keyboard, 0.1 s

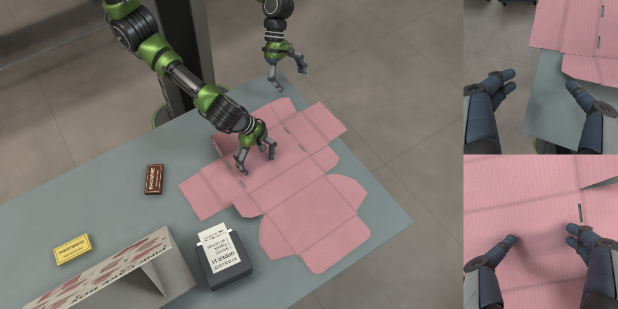R 37 982 512, 13 93 -33, -89 -4 -46, 80, tips 0 -49 145, 12 48 147, -12 49 146. L 159 931 801, 46 83 -32, -76 18 -63, 80, tips 0 49 146, 12 -48 146, -12 -48 146. Base. Camera 1004, -4 87 48, 100 4 0

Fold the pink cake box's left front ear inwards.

L> f8 s1 x1
